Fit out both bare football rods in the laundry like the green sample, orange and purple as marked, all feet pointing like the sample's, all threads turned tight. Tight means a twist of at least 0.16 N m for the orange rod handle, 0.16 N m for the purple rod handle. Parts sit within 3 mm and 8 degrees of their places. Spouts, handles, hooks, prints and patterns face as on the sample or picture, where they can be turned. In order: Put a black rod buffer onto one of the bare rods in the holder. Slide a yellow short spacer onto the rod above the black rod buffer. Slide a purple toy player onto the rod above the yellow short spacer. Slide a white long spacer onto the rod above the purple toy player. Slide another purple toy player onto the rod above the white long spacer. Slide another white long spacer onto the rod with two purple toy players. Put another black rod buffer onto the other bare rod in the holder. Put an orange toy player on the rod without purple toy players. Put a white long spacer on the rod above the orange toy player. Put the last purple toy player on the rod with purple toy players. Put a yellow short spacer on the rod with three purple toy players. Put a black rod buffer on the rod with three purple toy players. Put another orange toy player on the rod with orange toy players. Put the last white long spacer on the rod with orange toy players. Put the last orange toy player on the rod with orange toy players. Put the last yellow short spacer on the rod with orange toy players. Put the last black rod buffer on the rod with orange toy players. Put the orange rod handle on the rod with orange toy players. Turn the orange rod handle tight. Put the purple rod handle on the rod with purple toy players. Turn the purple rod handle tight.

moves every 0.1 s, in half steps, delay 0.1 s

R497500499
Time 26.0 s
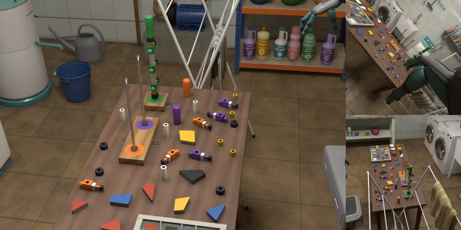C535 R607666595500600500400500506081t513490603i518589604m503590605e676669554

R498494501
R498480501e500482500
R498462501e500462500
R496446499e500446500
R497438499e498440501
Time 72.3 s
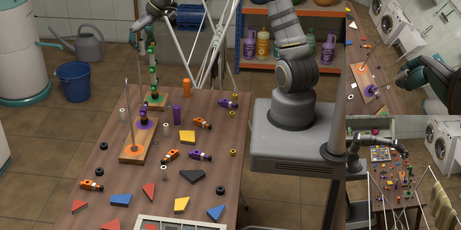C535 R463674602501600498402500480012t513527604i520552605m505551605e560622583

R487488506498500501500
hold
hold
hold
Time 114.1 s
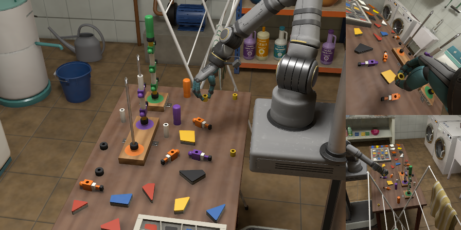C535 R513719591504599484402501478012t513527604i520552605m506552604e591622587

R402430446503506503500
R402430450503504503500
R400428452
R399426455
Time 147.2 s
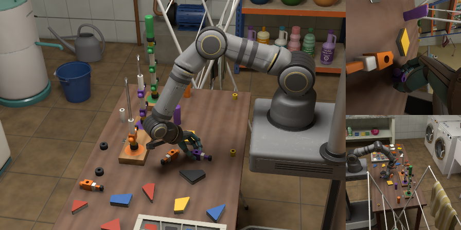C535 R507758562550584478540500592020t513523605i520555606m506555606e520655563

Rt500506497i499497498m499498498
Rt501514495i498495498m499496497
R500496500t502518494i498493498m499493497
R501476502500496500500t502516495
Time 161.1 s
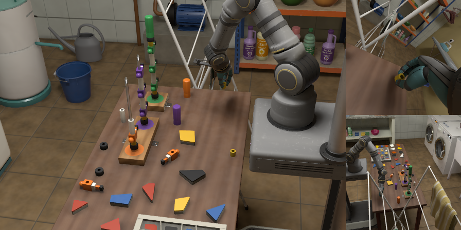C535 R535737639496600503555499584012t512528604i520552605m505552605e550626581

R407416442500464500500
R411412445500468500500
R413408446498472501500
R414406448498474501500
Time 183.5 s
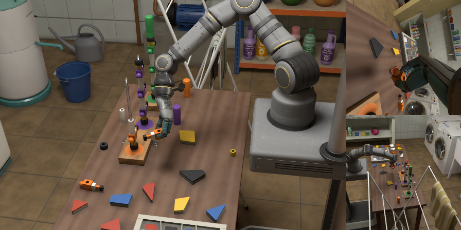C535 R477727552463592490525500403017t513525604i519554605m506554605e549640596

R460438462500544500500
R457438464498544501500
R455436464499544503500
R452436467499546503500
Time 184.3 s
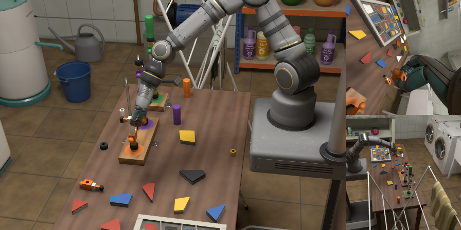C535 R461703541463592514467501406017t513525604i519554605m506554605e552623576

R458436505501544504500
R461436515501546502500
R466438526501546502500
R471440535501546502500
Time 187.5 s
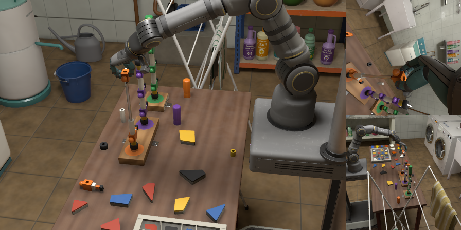C535 R454683566508590543402500519017t512525604i520554605m505554605e552617547

R500582500518500496500
R499600498522500495500
R499614498518500496500
R500618500
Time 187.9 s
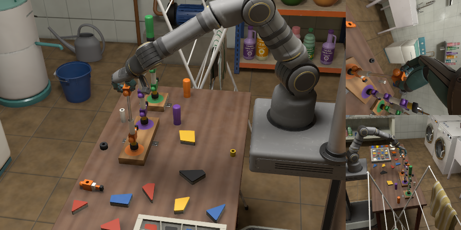C535 R454699566510584553402500519017t512525604i520554605m505554605e545621543

R501610502t503516495
R501594502
R501570504
R501548502
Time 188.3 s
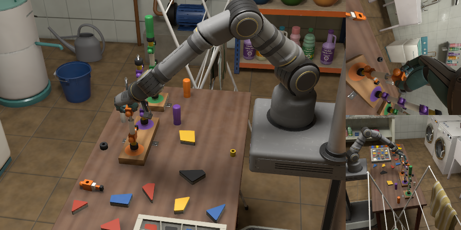C535 R454717566511584554402500519017t513525604i520554605m505554605e538628539

R501526502
hold
hold
hold
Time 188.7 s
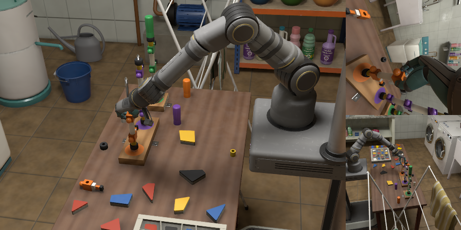C535 R454720566510584554402500519017t513525604i520554605m505554605e536629538

Rt501508498i499496499m500496499
R501502502t499500500i500499500m500499500
Rt500499500i500501500m500501500
Rt500499500i500502500m500502500
R500500500t500498500i500502500m500503500
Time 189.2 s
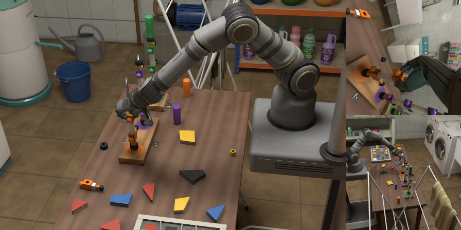C535 R454720566510584554402500519020t512523604i520555605m505556605e536629538

R499498496t500498500i500503500m500503500
R497494490t501495500i500506500m500505500
R496488482i500505500
R496478474
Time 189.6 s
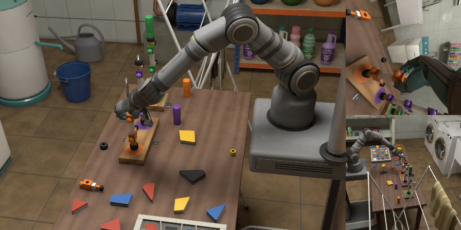C535 R454719564511584554402500519029t513519604i520560605m505560605e536629537

R494464468498500501500t500498500
R488440470492500501500
R485416480482502504500
R486390496473504507500
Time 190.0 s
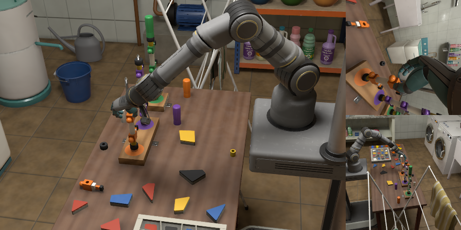C535 R452710559510586550402500519032t513517604i520562606m505561605e540626539

R490374509465506507500
R499368521461510509500
R507368527459512509500
R517376532458514512500
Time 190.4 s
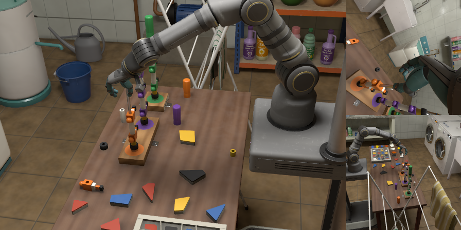C535 R451688561507595529403500525032t513517604i520562606m505561605e549619548

R531386536460516513500
R547404541462522512500
R565424544464526512500
R582450545468528512500
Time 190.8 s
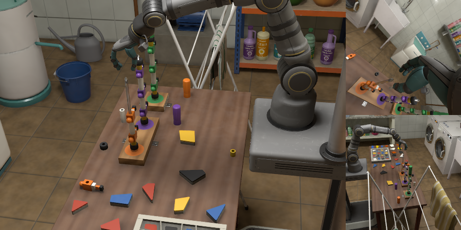C535 R459670567502600505407500536032t513517604i520562606m505561605e561613552

R591474542475530512500
R583494534484526507500
R562506524490520503500
R534508514
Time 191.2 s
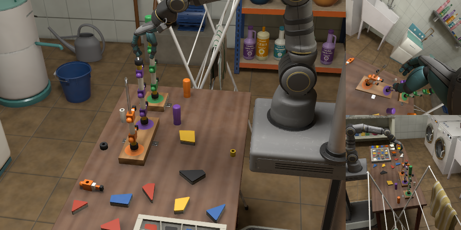C535 R473667572495600493414500551032t513517604i520562606m505561605e576610552

hold
hold
hold
hold
B503500500
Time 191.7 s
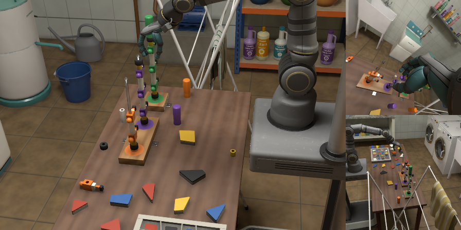C535 R475668573495600492415500552032t513517604i520562606m505561605e577610552

B514500500
B529500500
B544500500
B554500500
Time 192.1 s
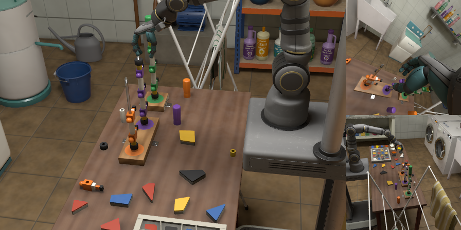C535 R465668575495600492415500552032t513517604i520562606m505561605e566610554

B559500500
B559500500
R503498501 B556500500
B548500501
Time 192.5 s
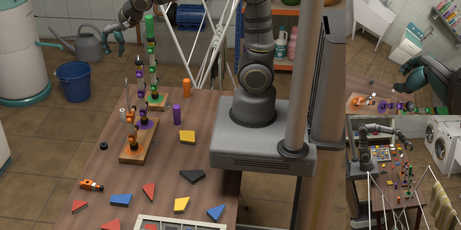C535 R440668580495600492415500552032t513517604i520562606m505561605e543610558

B536500501
B520500500
hold
hold
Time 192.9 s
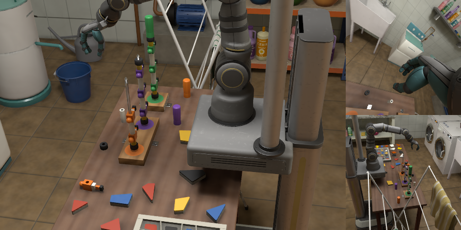C535 R430668582496600492415500552032t513517604i520562606m505561605e533610560

hold
hold
hold
hold
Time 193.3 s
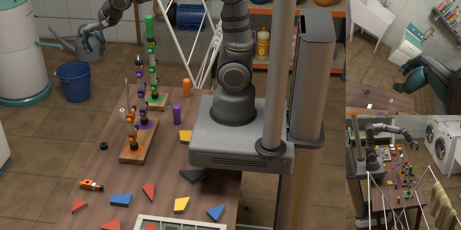C535 R431668581495600492415500552032t513517604i520562606m505561605e533610560

hold
R502522512500510500500
R506546523500520500500
R507572534502532499500
R508582537502540499500
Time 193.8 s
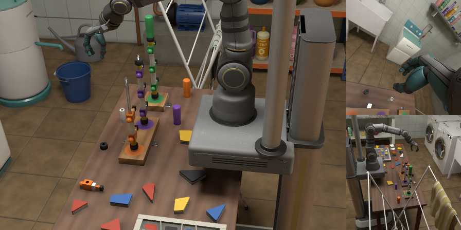C535 R431674585495600493420500560032t513517604i520562606m505561605e531610560

R509582539502544499500
R509578539500546500500
R508570537500546500500
R509566535500546500500
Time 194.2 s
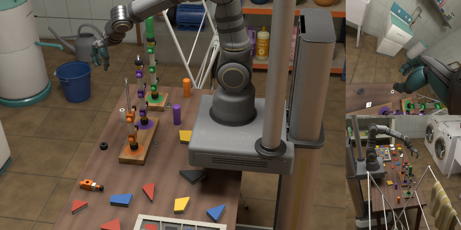C535 R433689591494600495440500580032t513517604i520562606m505561605e525611561

R508560531502546499500
R509558529502546499500
R507556527500546500500
R507554527500546500500
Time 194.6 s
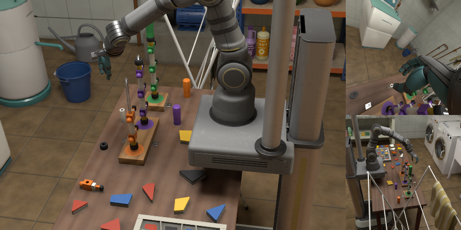C535 R434699597493600498464500593032t513517604i520562606m505561605e516613562

R509552527500546500500
R510552524500546500500
R509552522500546500500
R509552522500546500500
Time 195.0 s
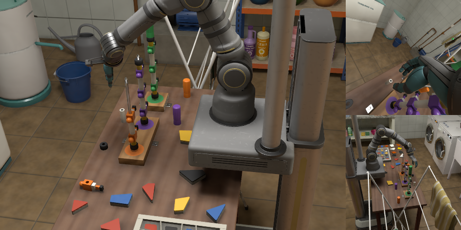C535 R436708601492600499489500599032t513517604i520562606m505561605e510616563

R509552520500544500500
R509554520500544500500
R511554520499544498500
R510556518499546498500
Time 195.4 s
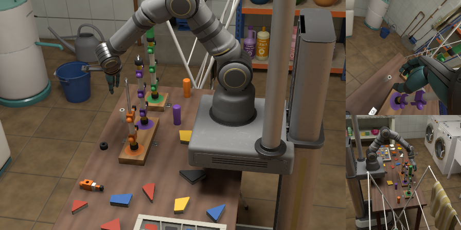C535 R437717604493600501516500599032t513517604i520562606m505561605e500621563

R512556517499546498500
R512558517500546500500
R514558517500544500500
R515560514499544498500
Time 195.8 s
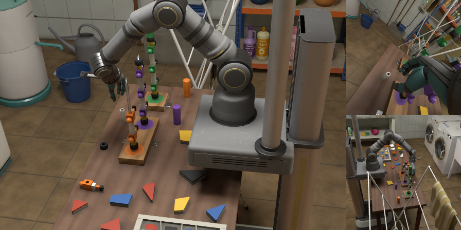C535 R440729608494600503547500588032t513517604i520562606m505561605e489631565

R515562514499544498500
R517564513499546498500
R516562512500544500500
R516558510500540500500
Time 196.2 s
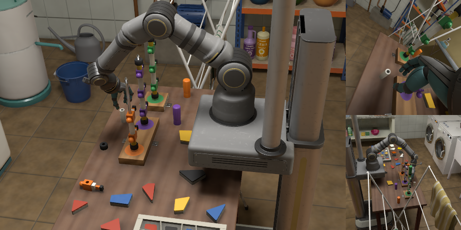C535 R442739610496600504567500574032t513517604i520562606m505561605e484638567

R513548508500532500500
R511536507500524500500
R508520504
hold
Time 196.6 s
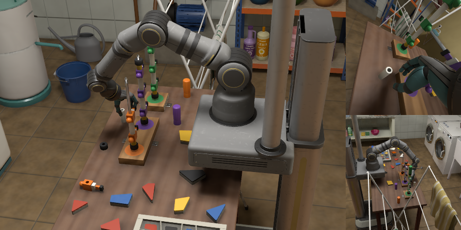C535 R445747611497600505580499560032t513517604i520562606m505561605e479646570

hold
hold
hold
R490512516498500501500
R480524530
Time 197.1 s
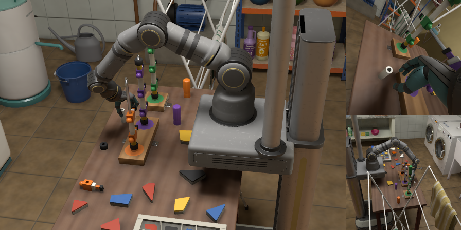C535 R444748611497600505580500560032t513517604i520562606m505561605e479647570

R476534535
R477536533
R484534522500502500500
R492528513
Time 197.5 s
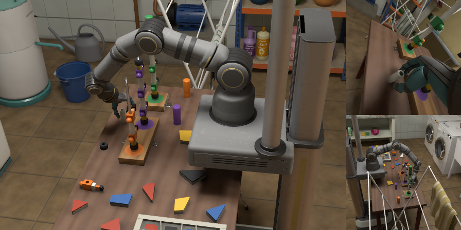C535 R440754617497600504581500559032t513517604i520562606m505561605e476656574

R496518506
R499508503
hold
hold
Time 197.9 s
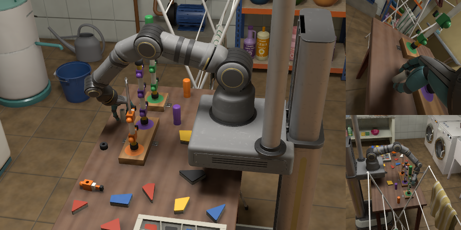C535 R440757618497600504581500559032t513517604i520562606m505561605e475658574

Rt500503500i500497500m500497500
R500498500500498500500t500508500i500491500m500492500
Rt500512500i500487500m500488500
Rt500511500i500491500m500489500
Rt500503499i500497499m500498499
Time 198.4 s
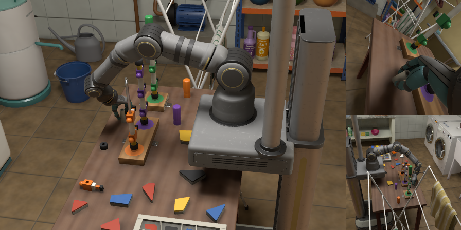C535 R440756618497600504580500560013t513526605i520552606m505552606e475658574

Rt501506498i499497498m500499498
Rt501510497i499496498m500497498
R501496502t501509497
R500474506500494500500t501509497i499494498m500495498
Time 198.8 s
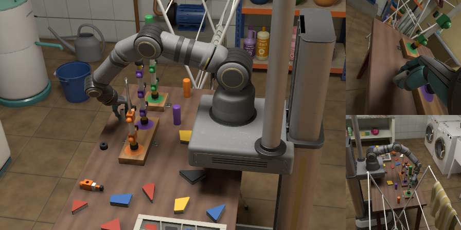C535 R440756618497600504580500560012t513527604i520552605m506552605e475658574

R499448511500486500500t501509497e518454503
R497422518500472500500
R498410526500462500500m499496499
R497408528500456500500
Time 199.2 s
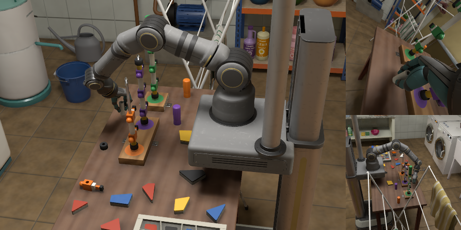C535 R440747620496600504573500568012t513527604i520551605m506551605e478651574

R497412528500454500500
R496418527500454500500
R498420526500454500500
R498424526500454500500
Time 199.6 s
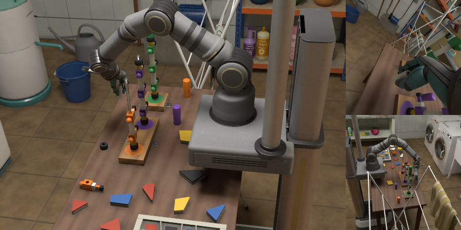C535 R439730625495600502548500588012t513527604i520551605m505551605e487635573

R497424524500454500500
R497426522500454500500
R496428520500454500500
R496430520500454500500
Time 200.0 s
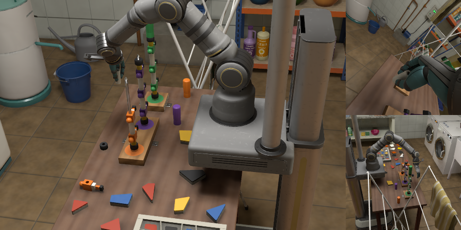C535 R438717629495600501522501598012t513527604i520551605m505551605e496626572

R495430518502452499500
R495430516500452500500
R495430512500454500500
R495432512500454500500
